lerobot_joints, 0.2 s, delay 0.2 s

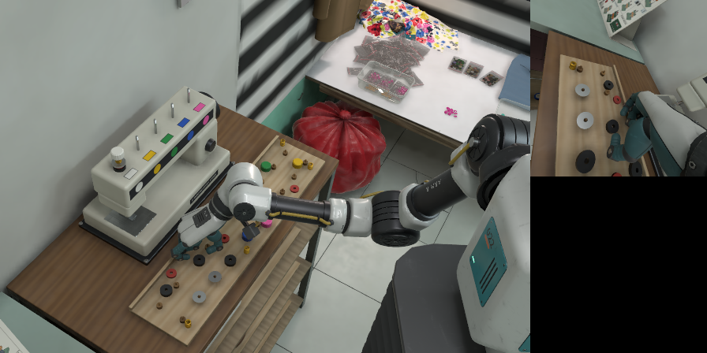R joints 13 17 86 31 -64 -24, 506 -301 29, 0 0 -100, 93 36 0, 22, tips 16 21 106, 17 73 108, 6 44 74, -10 40 66, -21 39 60. Torso joints 390. Base. Camera 439 495 1207, -5 -66 -75, -100 0 7
{"j1.pos": 12.6, "j2.pos": 16.5, "j3.pos": 86.2, "j4.pos": 30.7, "j5.pos": -63.9, "j6.pos": -24.4, "grip.pos": 23, "thumb_x.pos": 16.3, "thumb_y.pos": 21.0, "thumb_z.pos": 106.1, "index_x.pos": 16.6, "index_y.pos": 73.0, "index_z.pos": 107.6, "middle_x.pos": 6.0, "middle_y.pos": 43.7, "middle_z.pos": 74.0, "ring_x.pos": -9.9, "ring_y.pos": 40.4, "ring_z.pos": 66.0, "little_x.pos": -21.5, "little_y.pos": 39.2, "little_z.pos": 59.7, "t1.pos": 389.6, "forward.pos": 0.0, "left.pos": 0.0, "turn_left.pos": 0.0}

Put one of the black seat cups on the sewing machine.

{"j1.pos": 12.8, "j2.pos": 16.2, "j3.pos": 84.4, "j4.pos": 30.8, "j5.pos": -62.5, "j6.pos": -25.3, "grip.pos": 24, "thumb_x.pos": 16.3, "thumb_y.pos": 20.9, "thumb_z.pos": 106.1, "index_x.pos": 15.9, "index_y.pos": 73.4, "index_z.pos": 107.8, "middle_x.pos": 6.0, "middle_y.pos": 43.7, "middle_z.pos": 73.3, "ring_x.pos": -9.9, "ring_y.pos": 40.4, "ring_z.pos": 66.1, "little_x.pos": -20.9, "little_y.pos": 39.2, "little_z.pos": 59.0, "t1.pos": 389.6, "forward.pos": -0.1, "left.pos": -0.2, "turn_left.pos": 0.0}
